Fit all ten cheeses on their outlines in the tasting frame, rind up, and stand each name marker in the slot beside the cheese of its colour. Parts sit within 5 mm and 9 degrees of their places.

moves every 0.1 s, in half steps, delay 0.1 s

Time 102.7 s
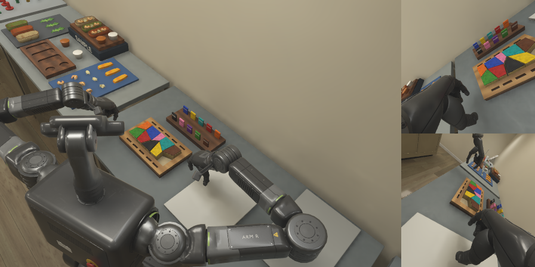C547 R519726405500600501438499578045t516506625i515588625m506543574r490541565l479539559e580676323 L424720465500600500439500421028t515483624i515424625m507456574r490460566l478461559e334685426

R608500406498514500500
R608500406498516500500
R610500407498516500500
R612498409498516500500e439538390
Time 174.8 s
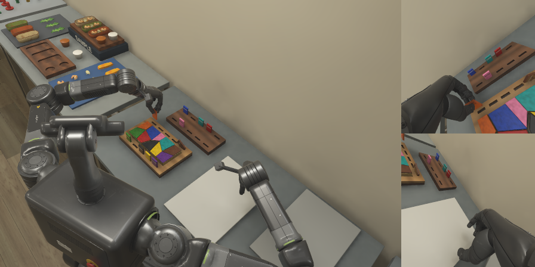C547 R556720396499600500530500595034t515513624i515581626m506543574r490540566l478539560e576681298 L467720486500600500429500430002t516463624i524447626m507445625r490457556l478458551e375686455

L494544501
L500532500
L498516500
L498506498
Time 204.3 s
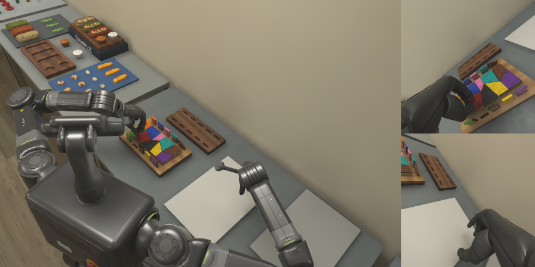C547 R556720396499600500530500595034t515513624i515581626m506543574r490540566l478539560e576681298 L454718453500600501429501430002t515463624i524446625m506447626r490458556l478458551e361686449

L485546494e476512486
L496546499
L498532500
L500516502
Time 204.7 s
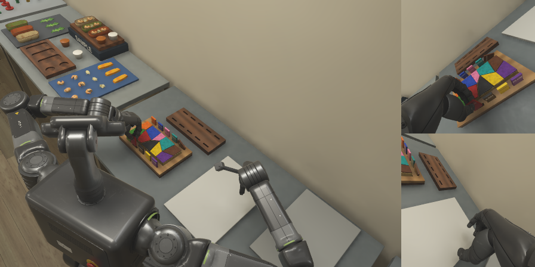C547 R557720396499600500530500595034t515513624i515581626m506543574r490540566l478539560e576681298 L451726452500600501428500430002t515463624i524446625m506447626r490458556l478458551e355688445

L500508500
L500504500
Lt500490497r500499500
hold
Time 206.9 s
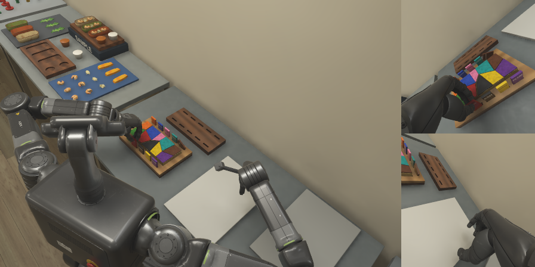C547 R557720396499600500530500595034t515513624i515581626m506543574r490540566l478539560e576681298 L451728452500600501428500430002t515463624i524446625m506447626r490457556l478458551e355689445

L500502500505508497500
L500500500505508497500
L500502500503506496500
L500502500
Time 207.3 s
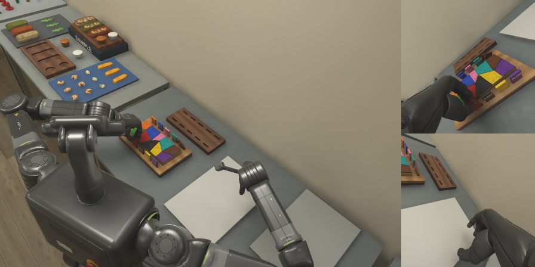C547 R556720396499600500530500595034t515513624i515581626m506543574r490540566l478539560e576681298 L451728452502600503426504433002t515463624i524446625m506447626r490457556l478458551e353690444

L500504502
L500506502
L500508502
L498510500
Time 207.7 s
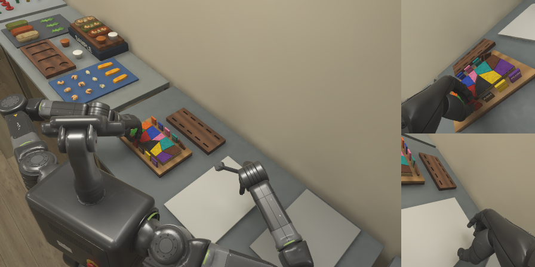C547 R556720396499600500530500595034t515513624i515581626m506543574r490540566l478539560e576681298 L451729453503600504425505435002t515463624i524446625m506447626r490457556l478458551e353690444

L498510500
L498510500
L500506500
hold
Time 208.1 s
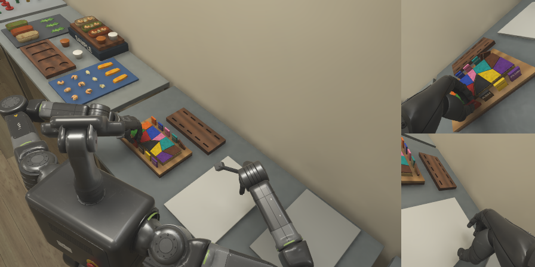C547 R556720396499600500530500595034t515513624i515581626m506543574r490540566l478539560e576681298 L451731453503600504425505434002t515463624i524446625m506447626r490457556l478458551e352691444

hold
hold
Lt500494498i499503499m500503499
L500500500t500499500i500501500m500501500
Lt500501500i500499500m500499500
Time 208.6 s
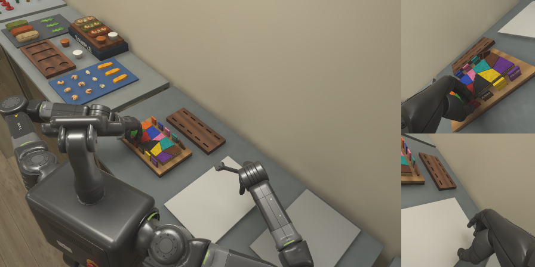C547 R556720396499600500530500595034t515513624i515581626m506543574r490540566l478539560e576681298 L451732453503600504425505434002t515463624i524446625m506447626r490457556l478458551e352691444

L500498500t500502500i500498500m500498500
L498484500t500502500i500497500
L496464501t500502500i500497500m500497500
L484432510500496500500t500507500i500492500m500490500r500502502l500501501
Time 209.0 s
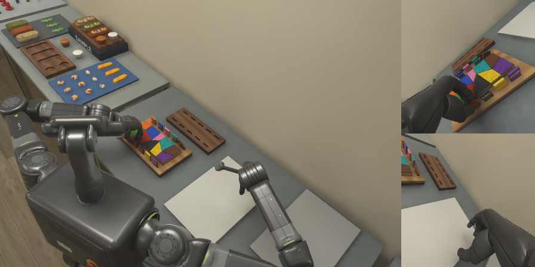C547 R556720396499600500530500595034t515513624i515581626m506543574r490540566l478539560e576681298 L451730452503600504425505434007t515466624i524443625m506445626r490457556l478458551e353691444

L468406524500492502500t500512500i500487500m500485499r500502506l501502505
L439392544498486502500t500516500i500483500m500482499r500500505l500501504
L415390561495482503500t500518500i500482500m500482500r500500503l501502504
L401402569493478503500t500514500i500486500m500486500r500500502l501502503
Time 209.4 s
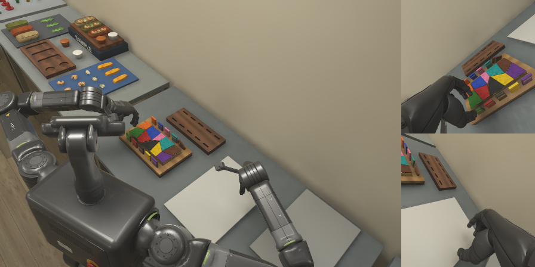C547 R557720396499600500530500595034t515513624i515581626m506543574r490540566l478539560e576681298 L443713458502600503429504430038t515480625i524427625m506427625r490459561l478460555e349685442

L408422564495480503500r500500502l501501503e461478464
L435454545496484501500i500496500r500500502
L462480527r500500502
L486496510500496502500r500500502l500500501
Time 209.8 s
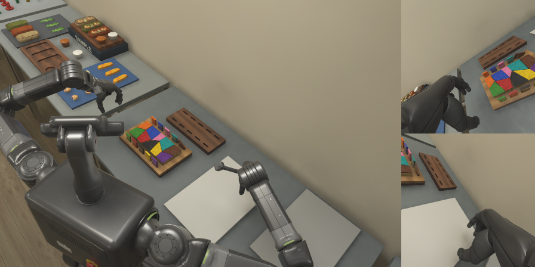C547 R556720396499600500530500595034t515513624i515581626m506543574r490540566l478539560e576681298 L428700469501600500438500421060t515491625i524416625m506416625r490459564l479461558e341681434

Ll500500501
Lr500501501l500500501
Lr500501501
hold
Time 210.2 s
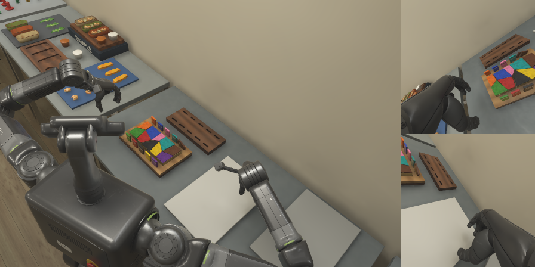C547 R556720396499600500530500595034t515513624i515581626m506543574r490540566l478539560e576681298 L427700470500600500439500421061t515491624i524416625m506416625r490460565l479461559e341681434

hold
hold
L506504501498500498500t500495500i500506500m500505500
L514512498498502498500t500489500i500511500m500511500
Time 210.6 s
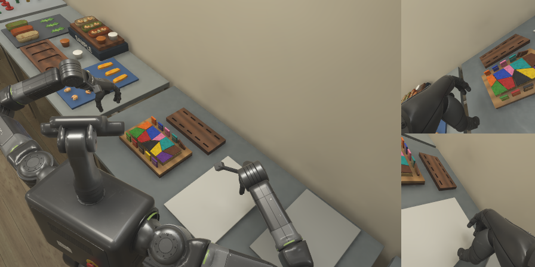C547 R556720396499600500530500595034t515513624i515581626m506543574r490540566l478539560e576681298 L427700470500600500439500421060t515491624i524416625m506416625r490460566l479461559e341681434

L535524495495502495500t500489500i500512500m500512500
L558532490493504491500t500489500i500512500m500512500
L585538486490504486500t500490500i500511500m500511500
L599540484488506484500t500490500i500505500m500505500
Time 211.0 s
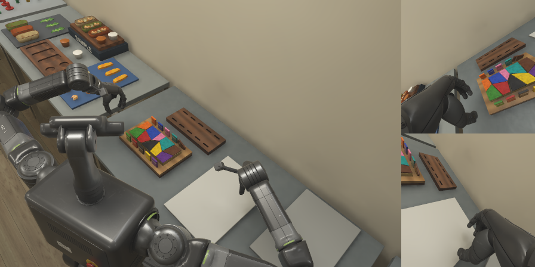C547 R556720396499600500530500595034t515513624i515581626m506543574r490540566l478539560e576681298 L435705468504600496438500422032t515478625i524431626m506431625r490460566l479461559e343682436

L610542481486506484500t500496500i500504500m500504500
L614542480486506482500i500501500m500501500
L618540478486506482500t500496499i499504499m500503499r500500499e574518547
L618540478484508482500t500498500i500501500m500501500r500500501
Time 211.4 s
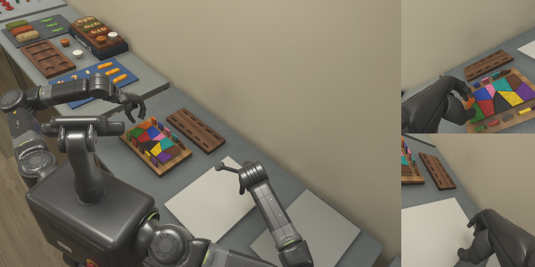C547 R557720396499600500530500595034t515513624i515581626m506543574r490540566l478539560e576681298 L457713464515598487434500425021t515472625i524436625m506436625r490460566l479461559e355685446

L618538480484508482500t500496499i500502499m500502499r500499500
L612534479484506482500t500500501i500499500m500499500r500500501
L608526481486504482500t500501500
L600520482486504484500t500501500
